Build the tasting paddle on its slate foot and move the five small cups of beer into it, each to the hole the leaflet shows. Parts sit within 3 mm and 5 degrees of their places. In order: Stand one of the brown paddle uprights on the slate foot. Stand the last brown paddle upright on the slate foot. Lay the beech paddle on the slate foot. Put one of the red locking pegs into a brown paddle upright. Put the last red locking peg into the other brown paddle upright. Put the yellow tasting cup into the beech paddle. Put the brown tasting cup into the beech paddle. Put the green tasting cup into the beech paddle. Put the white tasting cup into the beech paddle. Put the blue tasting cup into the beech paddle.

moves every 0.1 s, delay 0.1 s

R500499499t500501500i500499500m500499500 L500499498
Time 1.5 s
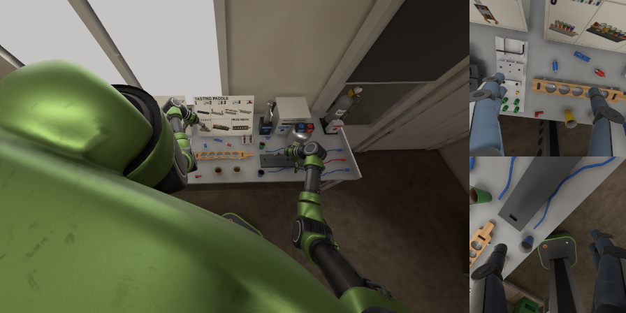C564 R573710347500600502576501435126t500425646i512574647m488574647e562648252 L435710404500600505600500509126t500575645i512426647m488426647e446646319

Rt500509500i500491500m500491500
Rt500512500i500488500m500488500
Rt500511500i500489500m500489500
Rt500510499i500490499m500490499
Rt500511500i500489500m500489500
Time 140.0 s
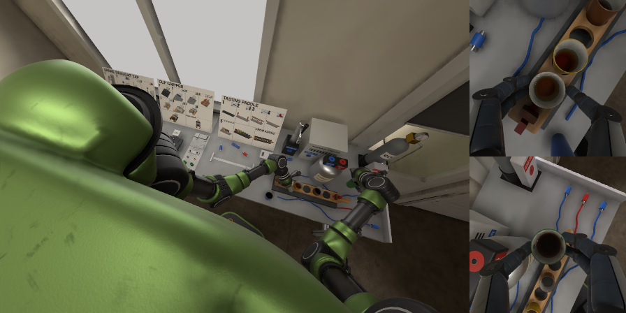C564 R652693313543590510522501403040t500472645i512529646m488528646e568653232 L578729323543590510523500403058t500537645i512464646m488460647e480653291

Lm500501500
hold
R494499499 L500495500m500502500
R485500500 L500487500m500502500
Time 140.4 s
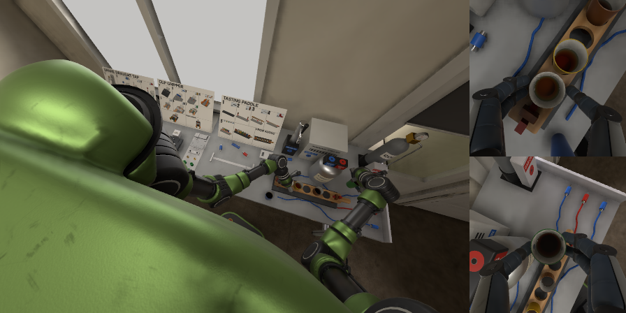C564 R652693313543590510522501403040t500472645i512529646m488528646e568653232 L578729323543590510523500403057t500537645i512464646m488461647e480653291

R470502500 L499476500m500502500
R455503500 L496465501
R442504501 L491463506
R434505501 L482469514
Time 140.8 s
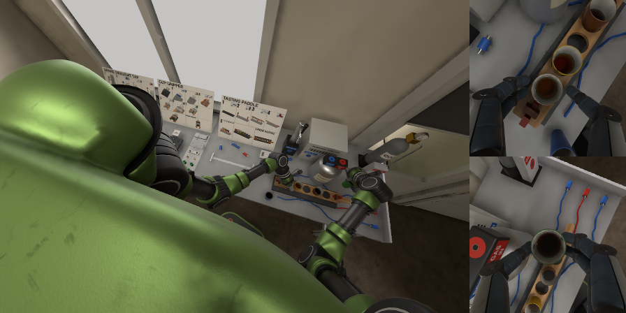C564 R642694313543590510522500403040t500471645i512529646m488528646e561655227 L578721323543590510523500403057t500537645i512464646m488463647e477654290

R430506501 L471482524
R429508502 L462494533
R433515502 L457503537
R442525501500500500500 L457506537
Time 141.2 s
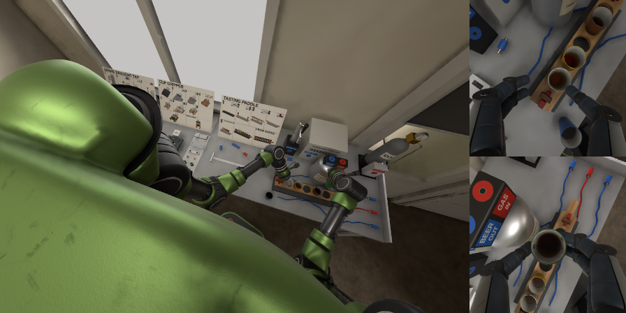C564 R623696314543590510522500403040t500471645i512529646m488528646e554656221 L571715330543590510522500403057t500537645i512464646m488463647e474655290

R456535500 L463506532
R472543500 L472504524
R485543499 L482503515
R493536499 L490501508
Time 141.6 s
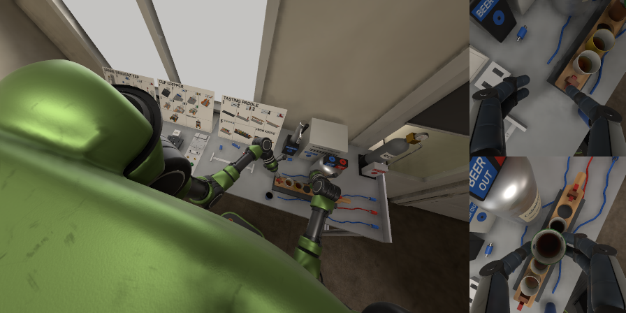C564 R606708315543590510522500403040t500471645i512529646m488528646e550656214 L558717341543590509522499403057t500537645i512464646m488463647e471655291

R497525499
R499514499
hold
hold
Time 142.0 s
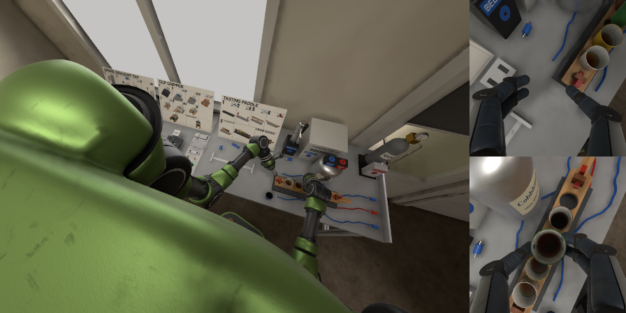C564 R605716315543590510522500403040t500471645i512529646m488528646e549656214 L556717343543590510522500403057t500537645i512464646m488463647e471655291

hold
hold
hold
hold
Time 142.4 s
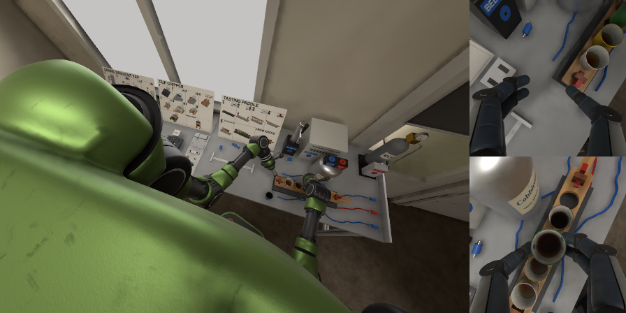C564 R605717315543590510522500403040t500471645i512529646m488528646e550656214 L556717343543590510522500403057t500537645i512464646m488463647e471655291

R500500499
hold
hold
hold
